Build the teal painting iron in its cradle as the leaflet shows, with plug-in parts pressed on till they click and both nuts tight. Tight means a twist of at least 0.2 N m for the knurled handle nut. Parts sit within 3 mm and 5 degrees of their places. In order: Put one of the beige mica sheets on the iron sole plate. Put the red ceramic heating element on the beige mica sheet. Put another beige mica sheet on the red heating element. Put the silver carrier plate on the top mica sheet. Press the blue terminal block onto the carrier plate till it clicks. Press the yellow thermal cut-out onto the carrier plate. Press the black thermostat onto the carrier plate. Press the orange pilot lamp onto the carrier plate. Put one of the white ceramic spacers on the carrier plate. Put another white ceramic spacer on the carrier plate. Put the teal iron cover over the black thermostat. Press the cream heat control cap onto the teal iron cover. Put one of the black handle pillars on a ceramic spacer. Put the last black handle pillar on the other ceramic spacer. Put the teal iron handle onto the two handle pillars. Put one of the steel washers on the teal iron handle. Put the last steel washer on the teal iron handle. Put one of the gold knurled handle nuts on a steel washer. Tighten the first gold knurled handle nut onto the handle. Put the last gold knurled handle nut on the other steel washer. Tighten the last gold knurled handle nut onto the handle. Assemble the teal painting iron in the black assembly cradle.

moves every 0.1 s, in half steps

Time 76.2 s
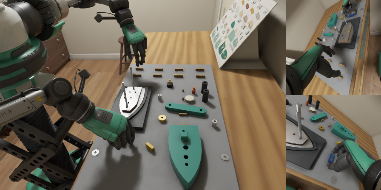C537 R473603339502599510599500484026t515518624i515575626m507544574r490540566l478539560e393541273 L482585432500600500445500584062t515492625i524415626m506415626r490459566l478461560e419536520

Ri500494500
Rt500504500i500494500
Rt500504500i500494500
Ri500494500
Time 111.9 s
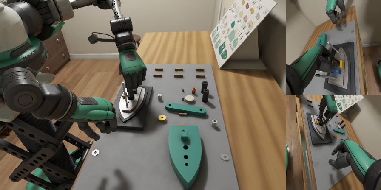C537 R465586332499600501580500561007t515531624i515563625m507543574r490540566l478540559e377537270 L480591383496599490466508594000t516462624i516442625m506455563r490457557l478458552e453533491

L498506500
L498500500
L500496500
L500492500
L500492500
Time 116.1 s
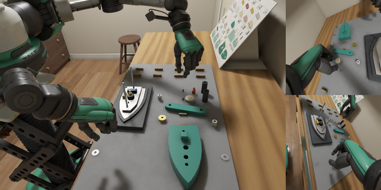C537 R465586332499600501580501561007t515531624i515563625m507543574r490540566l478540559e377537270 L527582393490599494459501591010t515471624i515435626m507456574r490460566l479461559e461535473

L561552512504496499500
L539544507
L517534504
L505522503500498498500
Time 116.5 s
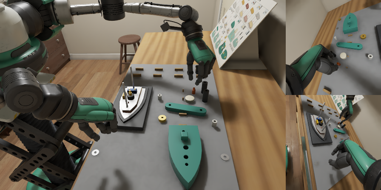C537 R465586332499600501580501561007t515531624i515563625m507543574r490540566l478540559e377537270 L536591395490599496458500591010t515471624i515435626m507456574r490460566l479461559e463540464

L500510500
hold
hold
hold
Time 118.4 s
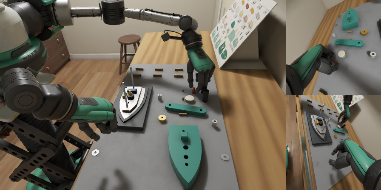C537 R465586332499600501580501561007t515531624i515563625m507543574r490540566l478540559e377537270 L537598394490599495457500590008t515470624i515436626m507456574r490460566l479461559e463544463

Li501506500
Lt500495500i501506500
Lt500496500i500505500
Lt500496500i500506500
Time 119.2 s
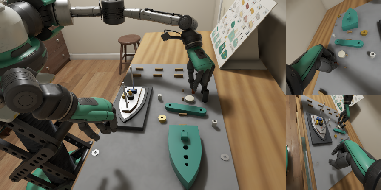C537 R465586332499600501580501561007t515531624i515563625m507543574r490540566l478540559e377537270 L536598394490599495457500590000t515465625i517447626m507456573r490460565l479461558e463544463

L493464498500496500500t501495498i500501498m500500497l501500498
L469448489500484500500m500500497r500500497l500499498
L438448482500472500500
L412454476500466500500
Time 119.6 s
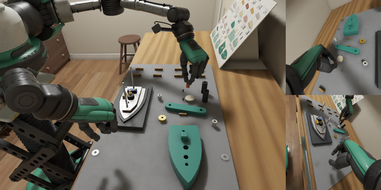C537 R465586332499600501580501561007t515531624i515563625m507543574r490540566l478540559e377537270 L528588391492599494445500584000t515463624i516444625m507456569r491460561l478460556e462536471

L400464471500464500500
L395474468500464500500
L393480468499462502500e481440523
L393484468499462502500e486448510
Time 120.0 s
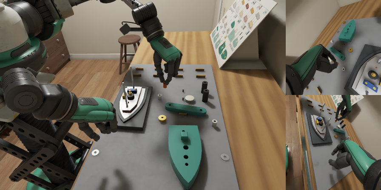C537 R465586332499600501580501561007t515531624i515563625m507543574r490540566l478540559e377537270 L507583385494600492425501566000t515463624i516444625m507456569r491460561l478460556e457524481

L393486466500462502500e493458496
L393496468500462502500e500472484
L398498469500462502500e505472468
L411508472500466502500e509478461
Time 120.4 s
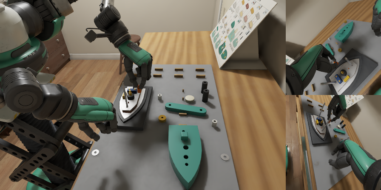C537 R465586332499600501580501561007t515531624i515563625m507543574r490540566l478540559e377538270 L486582378497599491410501544000t515463624i516444625m507456569r491460561l478460556e456517478

L429518478500472502500
L457526486500484502500
L482528494500492502500
L498518499
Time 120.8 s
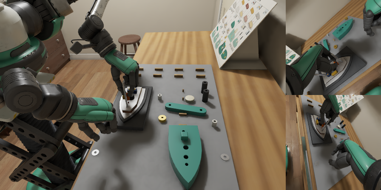C537 R465586332499600501580501561007t515531624i515563625m507543574r490540566l478540559e377537270 L478587376497599490406501534000t515463624i516444625m507456569r491460561l478460556e458517472

hold
hold
L498498500
hold
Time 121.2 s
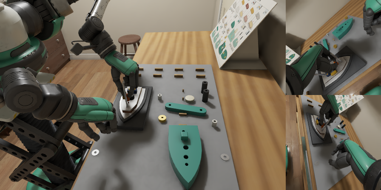C537 R465586332499600501580500561007t515531624i515563625m507543574r490540566l478540559e377537270 L478587376497599490406500534000t515463624i516444625m507456569r491460561l478460556e459517472

hold
hold
L500504502500500498500
L499508502499500496500
L499512502
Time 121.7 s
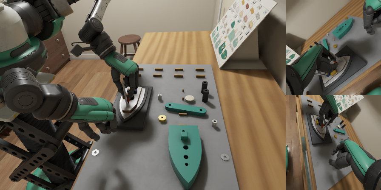C537 R465586332499600501580501561007t515531624i515563625m507543574r490540566l478540559e377537270 L478588376498599490406502534000t515463624i516444625m507456569r491460561l478460556e459518472

L500510500
L500506500
hold
hold
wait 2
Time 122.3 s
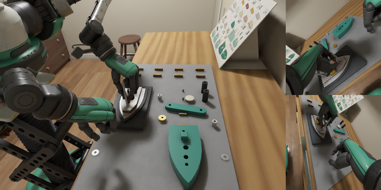C537 R465586332499600501580501561007t515531624i515563625m507543574r490540566l478540559e377537270 L478590376498599490406502534000t515463624i516444625m507456569r491460561l478460556e459519472

L500502500t502493498i501508498m500500498r499499499l501500499
L500506498502500501500t502489497i502511497m500500497r499499498l500499498
L500510498r500500497
L500510498502500501500i502511496m500500497r500499497l500499498
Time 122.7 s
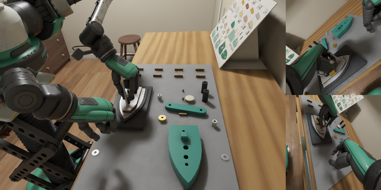C537 R465586332499600501580500561007t515531624i515563625m507543574r490540566l478540559e377537270 L478590376498600491406501534000t515462624i517445626m507456566r490459559l478459554e459519471

L500512500502500501500m500500497l500499498
L500514500505500503500r500499498
Lm500499498r500499498l500500498
hold
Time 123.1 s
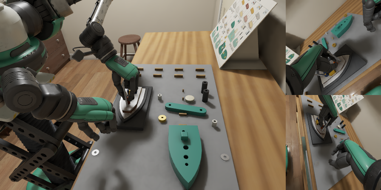C537 R465586332499600501580500561007t515531624i515563625m507543574r490540566l478540559e377537270 L478591375497600493406500534000t515463624i517446625m507455563r490458556l478458551e460519470

L499506502
L499500502
L499496502
L500492500500500500500
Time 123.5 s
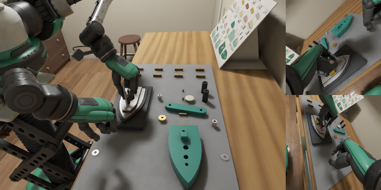C537 R465586332499600501580501561007t515531624i515563625m507543574r490540566l478540559e377537270 L478590376497600493406499534000t515463624i517446625m507455563r490458556l478458551e459519470

Lt502490497i501508497
Lt502494498i500504498
L498498500t502495499i500503499m500500501r500500502l501501501
Lm500501502l501501502
Lm500501503r500501503
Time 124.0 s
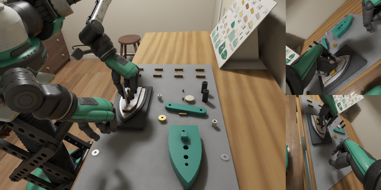C537 R465586332499600501580501561007t515531624i515563625m507543574r490540566l478540559e377537270 L478590376497600493406499534000t516463624i516444626m507455564r490458557l478459552e459518470

Li501506498l500500502
hold
hold
L500502500
L500506500e500494500
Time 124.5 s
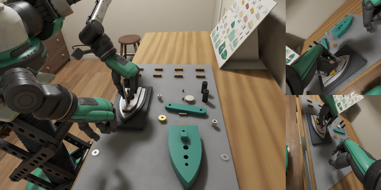C537 R465586332499600501580501561007t515531624i515563625m507543574r490540566l478540559e377537270 L478590376497600493406500534000t516463625i516444625m507456566r490459559l478459554e459519470

hold
hold
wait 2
Lt500496499i500503499
Lt500499500i500501500
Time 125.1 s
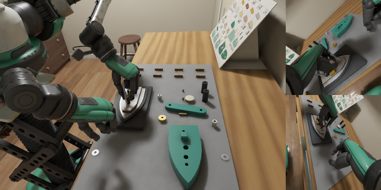C537 R465586332499600501580501561007t515531624i515563625m507543574r490540566l478540559e377538270 L478590376497600493406500534000t515463625i516444626m507456566r490459559l478459554e459518470

Lt500501500i500499500
Lt500501500i500499500
Lt501502500i500498500
Lt501503500i500498500
Lt500506500i499494500m500500501r500500501l500500501
Lt499509500i499490500m500500502r500501503l501501503
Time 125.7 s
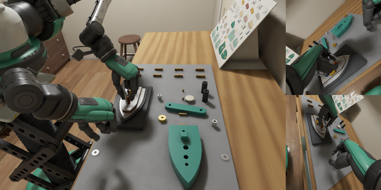C537 R465586332499600501580501561007t515531624i515563625m507543574r490540566l478540559e377538270 L478591376497600493406499534005t516468625i516440626m507456567r490459560l478459554e459518470

Lm499499504r500502503l501502503
Lr500502503l501501504
Lm500499503r500501503l500501502
Lm500500502l500500502
Lm500500502
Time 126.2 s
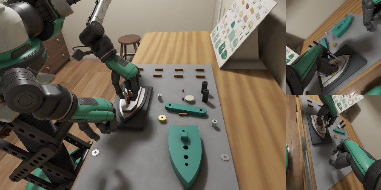C537 R465586332499600501580501561007t515531624i515563625m507543574r490540566l478540559e377538270 L478591376497600493406499534016t515474625i515432626m506455571r490461564l479461559e459518470

Lr500499501l500500501
L500496500m500500502r500499501
L503476503498500500500r500499501
L512458507494500501500m500501501
L545462524486500503500m500501501
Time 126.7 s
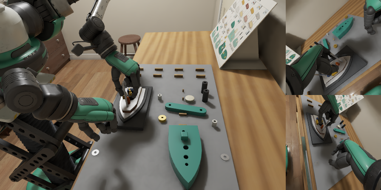C537 R465586332499600501580500561007t515531624i515563625m507543574r490540566l478540559e377538270 L479586376496600491406500534016t515475625i515432626m506456573r490460566l478461559e458517472

L578480543481500507500
L595506551477500508500e480532569
L593526552479500507500
L578538543481500507500
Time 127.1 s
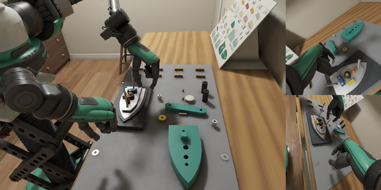C537 R465586332499600501580500561007t515531624i515563625m507543574r490540566l478540559e376537270 L496586385492597477406500534015t515475625i515432626m506456574r490460566l478461559e455522485

L559542533485500506500
L536536520490500502500
L514530509494498499500
L502516501
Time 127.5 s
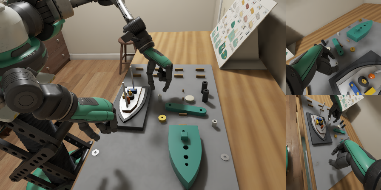C537 R465586332499600501580501561007t515531624i515563625m507543574r490540566l478540559e377537270 L505594389489595470406500534015t515475625i515432626m506456574r490460566l478461559e454529489

L498506500500500500500
hold
hold
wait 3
L501506498
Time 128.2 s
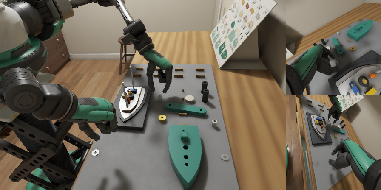C537 R465586332499600501580501561007t515531624i515563625m507543574r490540566l478540559e377537270 L505595389489595470406500534015t515475625i515432626m506456574r490460566l478461559e454529489

L503514495
L503520495
L501522498
L502518500e503502495
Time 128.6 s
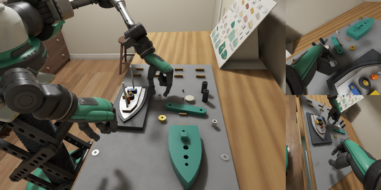C537 R465586332499600501580501561007t515531624i515563625m507543574r490540566l478540559e377537270 L505598389489595470406500534015t515475625i515432626m506456574r490460566l478461559e455531487

L500512500
hold
L498502500
hold
hold
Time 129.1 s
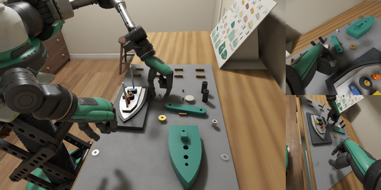C537 R465586332499600501580501561007t515531624i515563625m507543574r490540566l478540559e377537270 L505600389489595470406500534015t515475625i515432626m506456574r490460566l478461559e455531487

Lt500496500i500504500
Lt500494500i500506500
Lt500494500i500506500
Lt500495500i501506500
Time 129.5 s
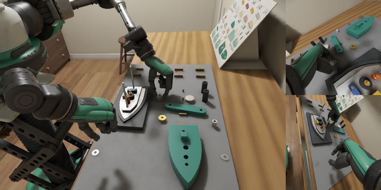C537 R465586332499600501580501561007t515531624i515563625m507543574r490540566l478540559e377537270 L505600389489595470406500534007t515469625i515438626m506456574r490460566l478461559e455531487

Lt500495500i501506500
Lt500495500i501506500
Lt500498499i500502499
Lt500495498i500506498m500500499r500500499l501500499
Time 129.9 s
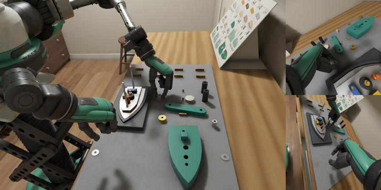C537 R465586332499600501580501561007t515531624i515563625m507543574r490540566l478540559e377537270 L505600389489595470406500534003t515467625i516441626m506456574r490460566l478461559e455531487

L500496500m500500497r500500498l501499498
L500484500t501494499r500500497l501500497
L500466500m500500497l500500498
L494446501500496500500
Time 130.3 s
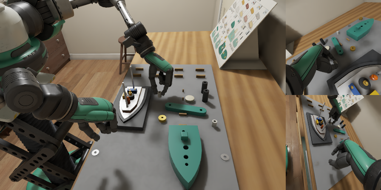C537 R465586332499600501580501561007t515531624i515563625m507543574r490540566l478540559e377537270 L505595389489595470406500534002t515466625i516441626m506456571r490460563l479461557e454530487

L489430505500494500500t500494498m500500498r500499498l500499499
L476420510500490500500e483464516
L464416513500490500500e477458524
L452420516500488500500
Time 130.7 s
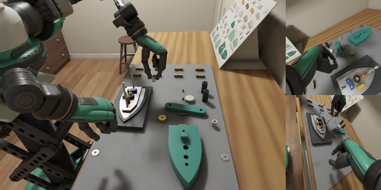C537 R465586332499600501580501561007t515531624i515563625m507543574r490540566l478540559e377537270 L500579391492595468404501527002t515466624i516441626m506456569r490459561l479460556e451523491

L443424518500488502500
L439432519500490502500
L437442521500490500500
L441460520500492500500
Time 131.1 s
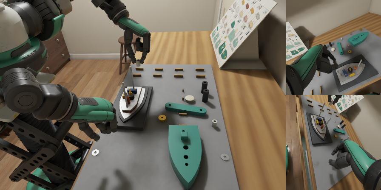C537 R465586332499600501580500561007t515531624i515563625m507543574r490540566l478540559e377537270 L487566395495594467402501519002t515466624i516441626m506456569r490459561l479460556e445518498

L450478516500494502500
L471500509502496501500e490494511
L488514503e499498502
L498514499500500502500e502502500
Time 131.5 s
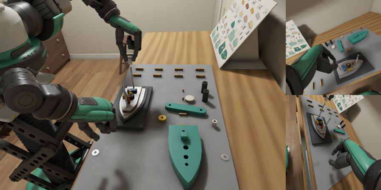C537 R465586332499600501580500561007t515531624i515563625m507543574r490540566l478540559e377537270 L482566396495595468401501517002t515466624i516441626m506456569r490459561l479460556e442517500

hold
hold
hold
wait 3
L498504500499500496500
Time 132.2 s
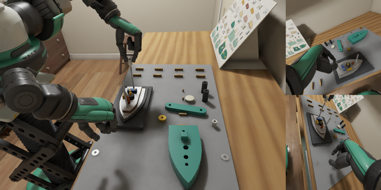C537 R465586332499600501580501561007t515531624i515563625m507543574r490540566l478540559e377537270 L482566396495594468401500517002t515466624i516441626m506456569r490459561l479460556e443518500

L496508501498500492500
L496510501
L500508500
L500508500
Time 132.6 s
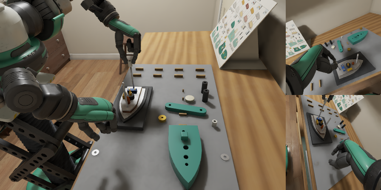C537 R465586332499600501580501561007t515531624i515563625m507543574r490540566l478540559e377537270 L482568396498594467401504517002t515466624i516441626m506456569r490459561l479460556e442519501

L500508500
hold
hold
Lt500495499i501506498m500500499
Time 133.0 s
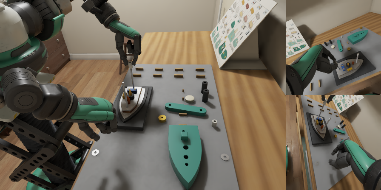C537 R465586332499600501580501561007t515531624i515563625m507543574r490540566l478540559e377537270 L482569396498594467401503517002t515466624i516441626m506456569r490459561l479460556e443519501

hold
hold
L500516502
L500534502
